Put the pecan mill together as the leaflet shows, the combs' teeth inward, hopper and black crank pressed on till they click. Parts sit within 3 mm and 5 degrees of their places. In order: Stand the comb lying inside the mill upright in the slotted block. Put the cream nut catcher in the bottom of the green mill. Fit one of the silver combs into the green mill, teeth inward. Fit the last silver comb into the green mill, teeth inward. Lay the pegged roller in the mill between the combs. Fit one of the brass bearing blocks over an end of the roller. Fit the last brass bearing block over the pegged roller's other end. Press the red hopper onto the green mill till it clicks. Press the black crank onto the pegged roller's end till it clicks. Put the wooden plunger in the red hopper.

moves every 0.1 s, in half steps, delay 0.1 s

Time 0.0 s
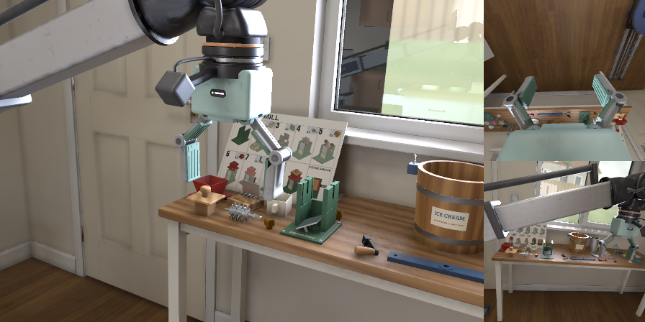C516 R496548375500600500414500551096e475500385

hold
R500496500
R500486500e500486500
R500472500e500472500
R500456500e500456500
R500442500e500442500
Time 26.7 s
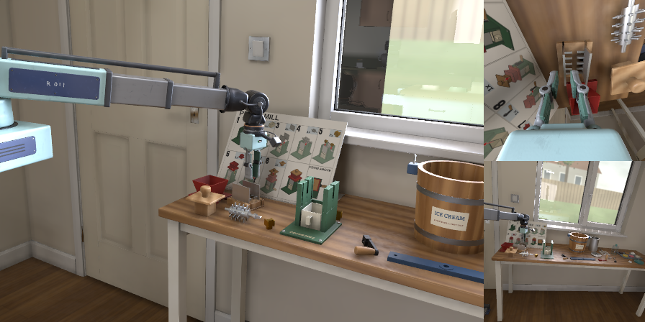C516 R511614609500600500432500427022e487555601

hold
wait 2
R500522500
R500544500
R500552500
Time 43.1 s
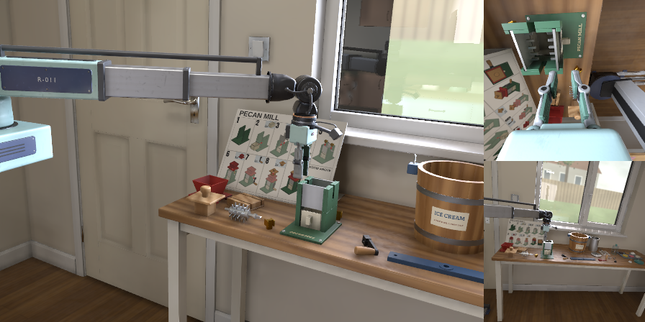C516 R538598562500600500448500414028e511540561

R406562517
R419582514
R436590510
R449588507
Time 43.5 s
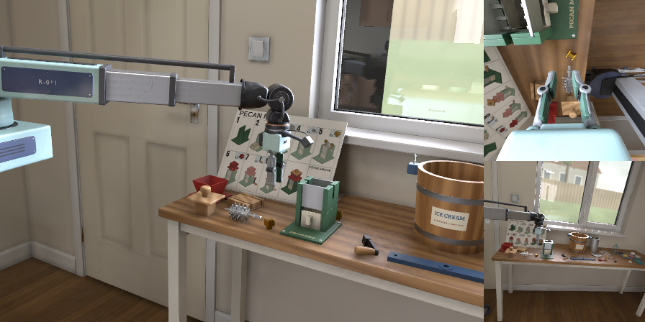C516 R522608565500600500448500414028e496551563

R468570505
R480552504
R491530502
hold
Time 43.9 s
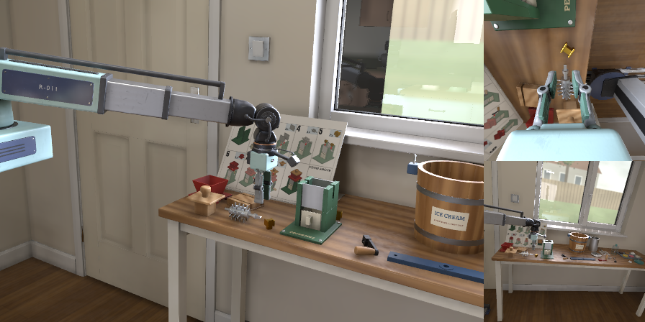C516 R517620566500600500448500414028e492559563

hold
hold
R499518498
R499538498
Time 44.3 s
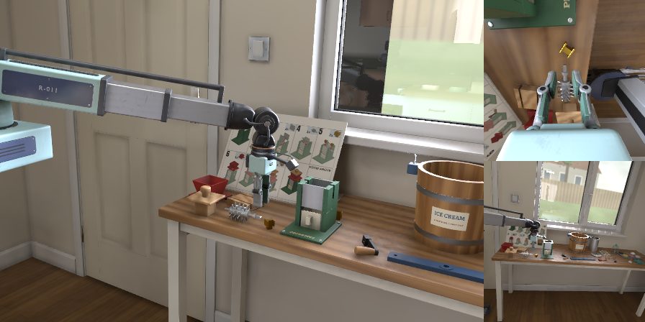C516 R517621566500600500448500414028e492560563

R499554498
R500556500
R500546500
R500534500
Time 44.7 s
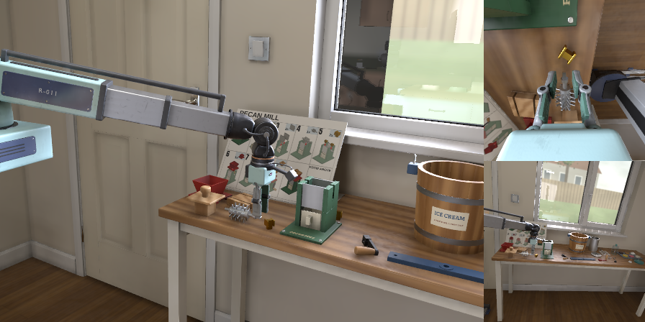C516 R516630566500600500448500414028e492568563

R500520500
hold
hold
R500500500500500500472
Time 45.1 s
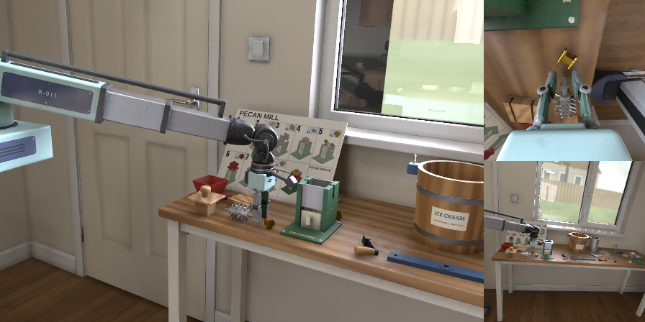C516 R516632566500600500448500414028e492570563

hold
hold
hold
hold
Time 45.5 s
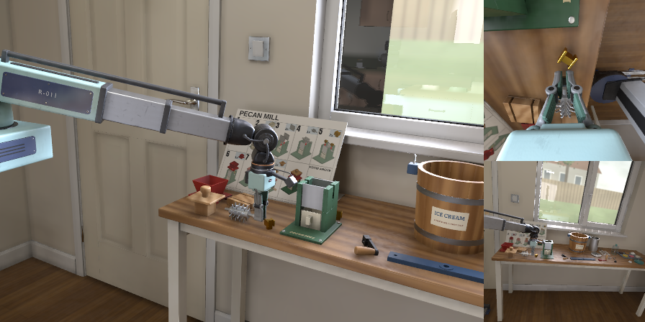C516 R516632566500600500448500414006e492570563

hold
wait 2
R502476499
R507450499
R520418496
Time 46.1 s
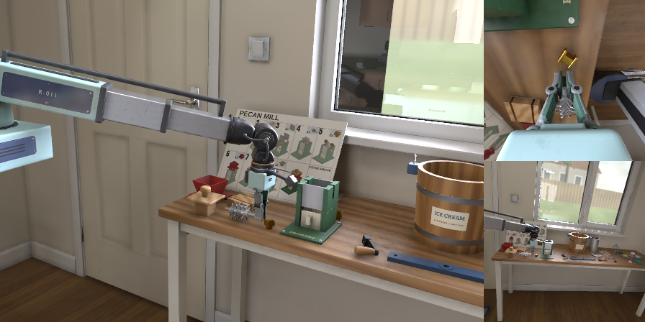C516 R517629566500600500448500414006e492567563

R535398495
R546388493
R552382494
R558384492
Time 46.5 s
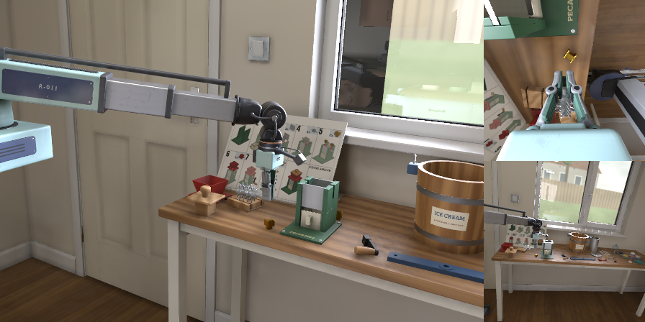C516 R524611565500600500448500414006e499552562

R566390490
R581404489
R596420489
R611444485
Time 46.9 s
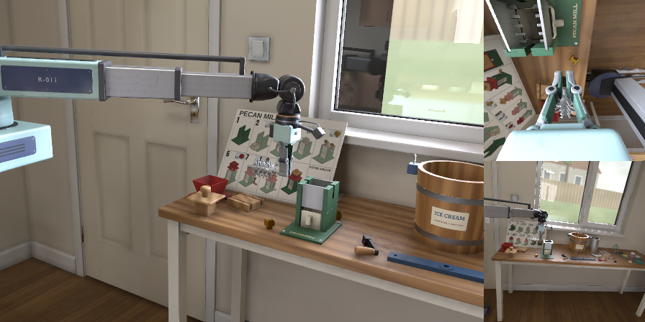C516 R536595563500600500448500414006e511537561

R621464484
R627484482
R627496482
R621512482
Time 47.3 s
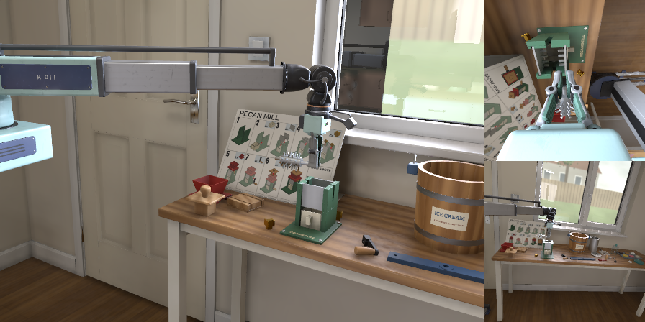C516 R557590560500600500448500414006e532534559

R608528484
R574540489
R537546495
R512542498
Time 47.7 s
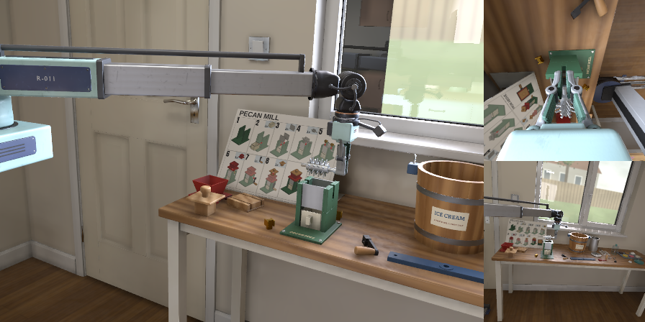C516 R572596558500600500448500414006e547539557

R500532500
R500520500
hold
hold
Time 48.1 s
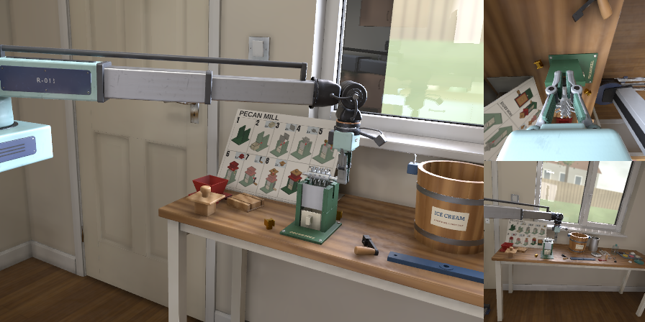C516 R572601558500600500448500414006e547543557

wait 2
R498502501
R497508500
R498514501
R500516500
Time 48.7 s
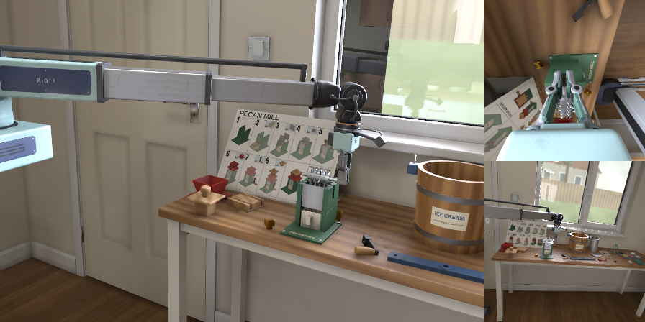C516 R572601558500600500448500414006e546544557

R500518500
R500516500
R500512500
hold
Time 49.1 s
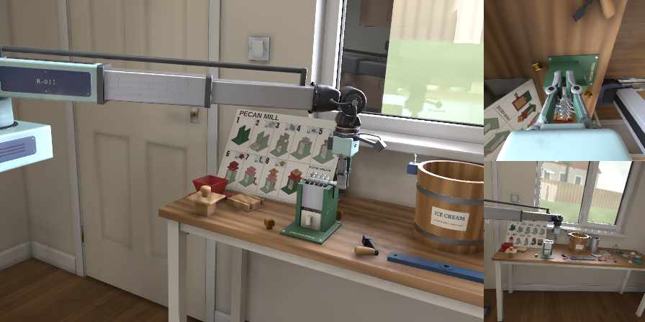C516 R572605558500600500448500414006e547547557

hold
hold
R500514500
R500530500
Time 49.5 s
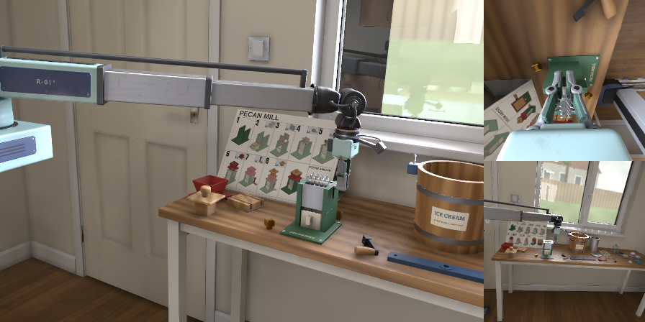C516 R572606558500600500448500414006e547547557

R500540500
R500540500
R499532498
R499522498
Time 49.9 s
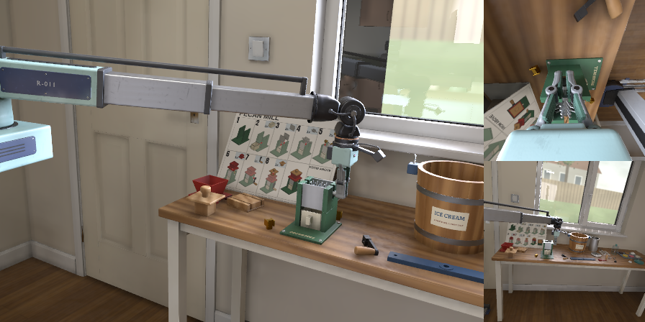C516 R572612558500600500448500414006e547553557

hold
R500504500
hold
hold
R500500500499500498514
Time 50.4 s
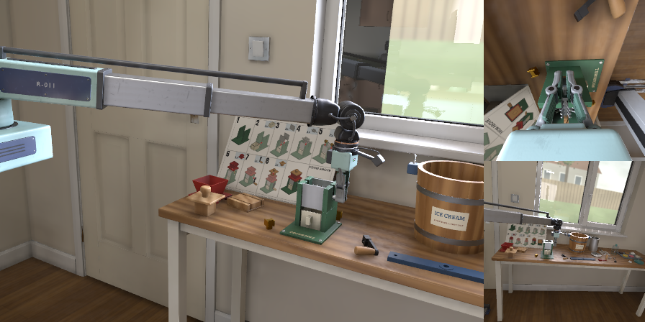C516 R572614558500600500448500414006e547555557

hold
hold
hold
hold
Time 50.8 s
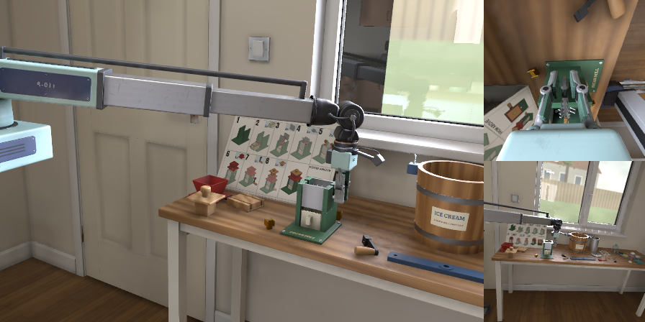C516 R572614558501600500448500414020e546554557

hold
R500472500
R500440500500500500522
R498404501
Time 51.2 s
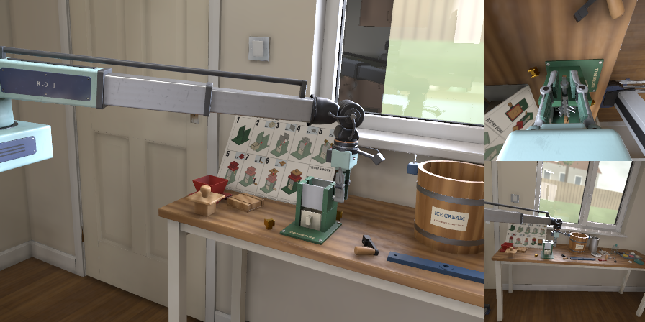C516 R572610558501600500448500414020e546551557

R493386501500502500500
R466390502501512502500
R433406503500524503500
R399438505500534500500
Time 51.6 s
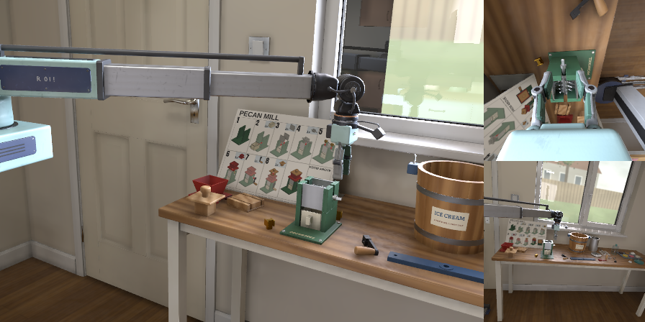C516 R567592558500600500444500417042e542535557

R379466506500542500500
R369486506500546500500
R366496506500548500500
R366510506500546500500
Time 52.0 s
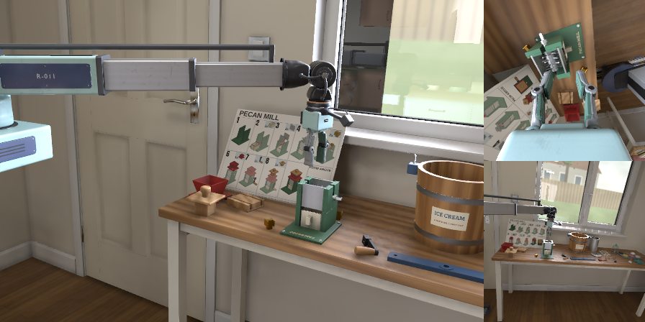C516 R546587559501600500424500434042e521531558

R371526506500544500500
R390558504501538502500
R416586504500530503500
R447612502500520503500
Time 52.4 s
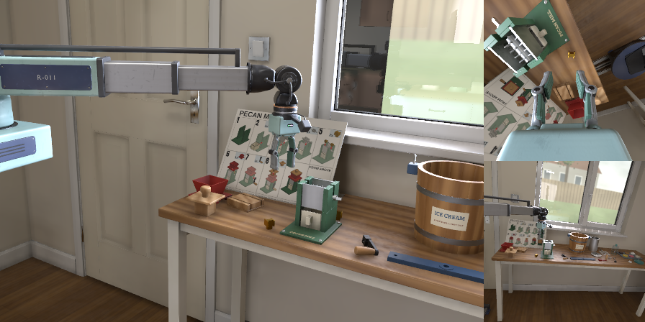C516 R527595560500600500411500454042e501538558

R473624501
R490626500500504500500
R497618500
R499594498
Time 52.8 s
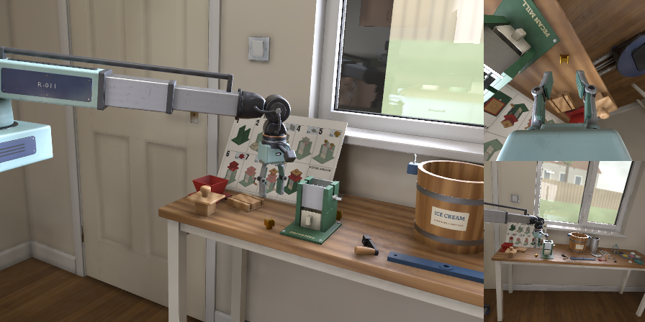C516 R523616560500600500409500458042e498556559

R499566498
R500536500
R500516500
hold
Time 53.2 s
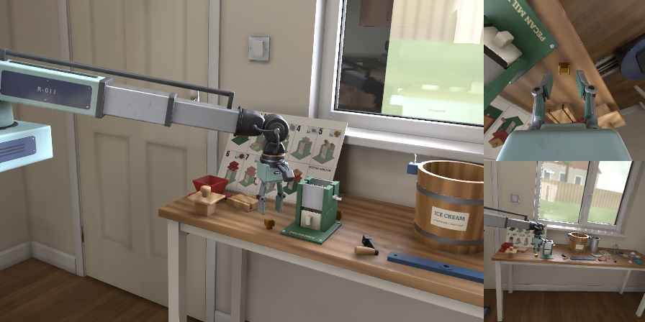C516 R523625560500600500409500458042e499564559

hold
hold
hold
R498516501500498500500
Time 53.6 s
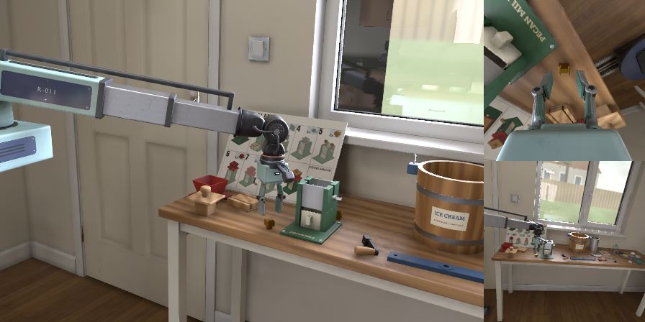C516 R523625560500600500409500458042e498564559

R498530501500496500500
R498536501
R498530501
hold
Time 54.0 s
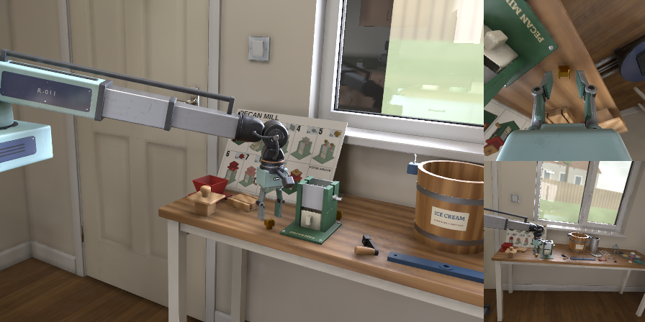C516 R523630560500600500410500456042e498568559

R500510500
hold
R500502500500500500470
hold
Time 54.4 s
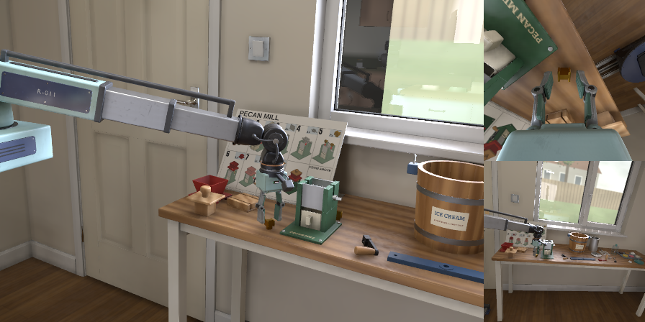C516 R523631560500600500410500456040e498569559

hold
hold
hold
hold
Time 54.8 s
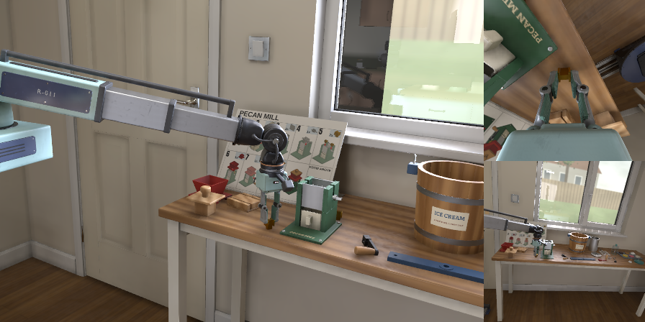C516 R523631560500600500410500456022e498569559

R502474499
R504448502500504500500
R511416504500512500500
R520396509500522500500
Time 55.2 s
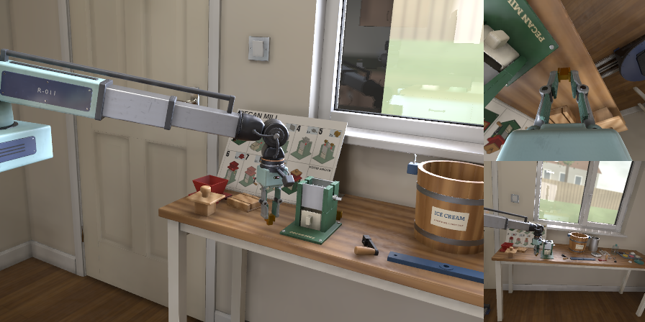C516 R523624560500600500409500458022e499563559

R527382511500530500500
R533378515500536500500
R542384520500548500500
R553394527500560500500
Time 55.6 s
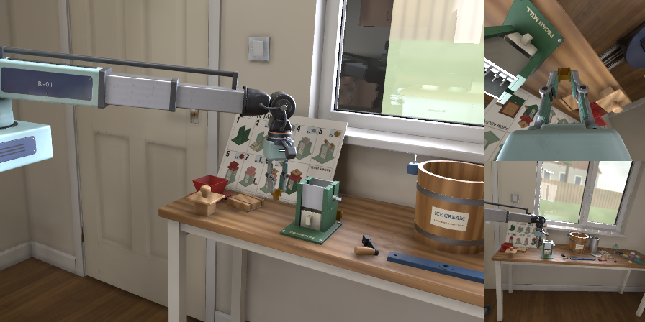C516 R529604563500600500403500478022e504546561

R564422531500570500500
R570448533500576500500
R572474532500578500500
R569490531500576500500
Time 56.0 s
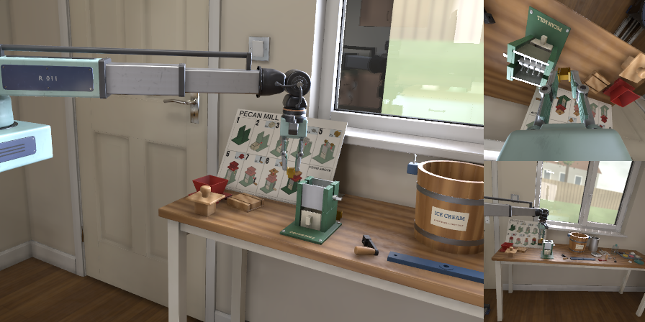C516 R540593568500600500402500520022e515536566

R557500526500564500500
R545506520502550499500
R526514513502530499500
R512520506
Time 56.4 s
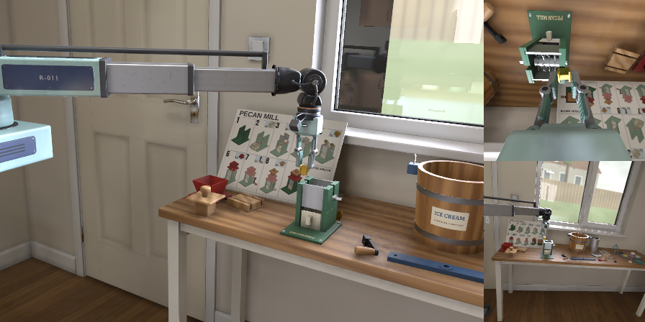C516 R548594572500600500413500550022e523537569

hold
R500508500500502500500
R500502500
hold
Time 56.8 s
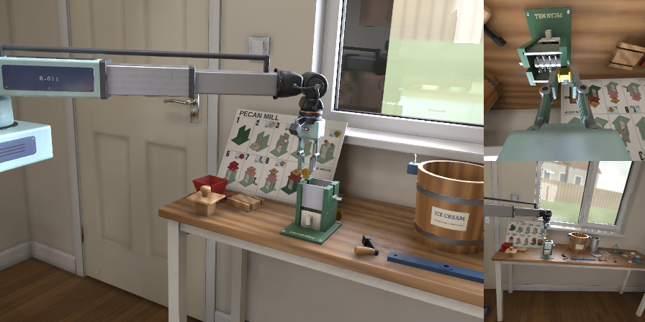C516 R548596572500600500414500552022e524539569

hold
R500504500
R500510500
R501516502
R501520502
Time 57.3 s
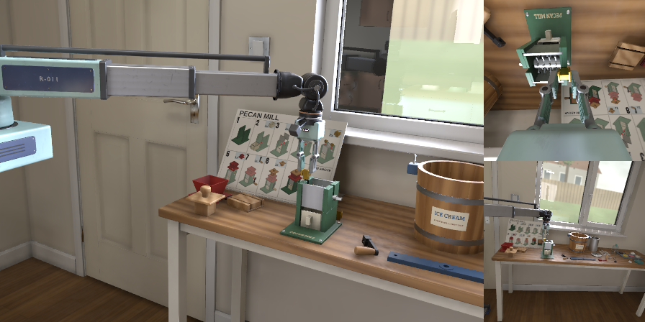C516 R548598572500600500414500552022e524540569

R500520500
R500520500
R500514500
R500508500
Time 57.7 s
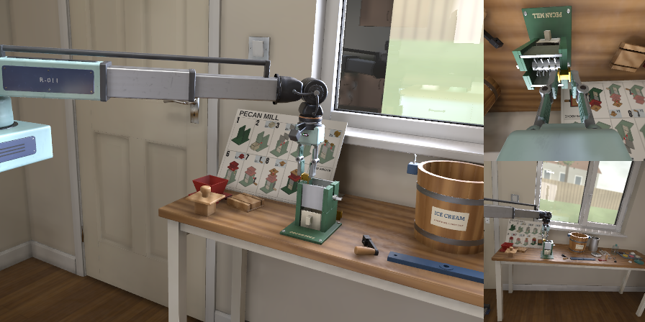C516 R549601572500600500414500552022e524543569

hold
hold
hold
R500510500
R500518500
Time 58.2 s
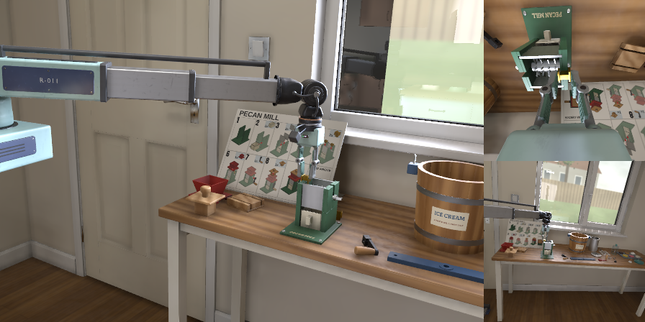C516 R549601572500600500414500552022e524543569

R500522500
R500518500
R500512500
hold
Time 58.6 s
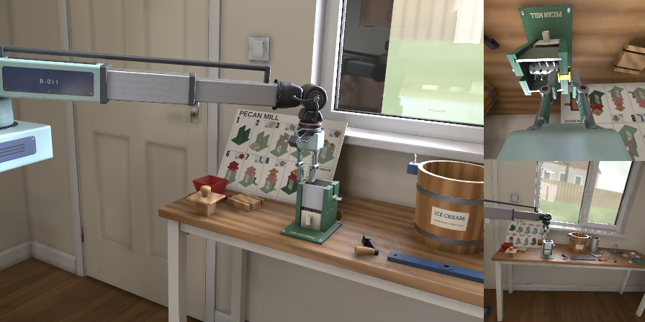C516 R549605572500600500414500552022e524546569

hold
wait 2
R500502500500500500510
R500502500500500500508
hold
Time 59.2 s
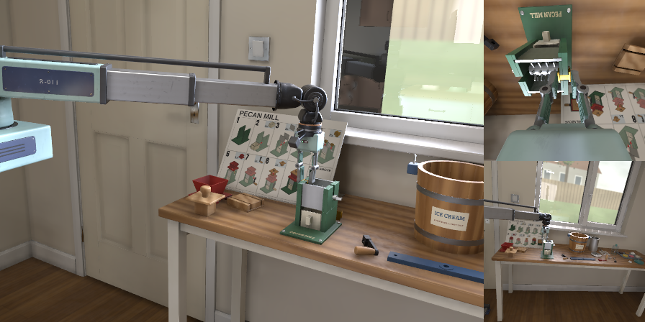C516 R549605572500600500414500552025e524547569

hold
hold
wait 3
R513472503500496500500
R530450509500492500512
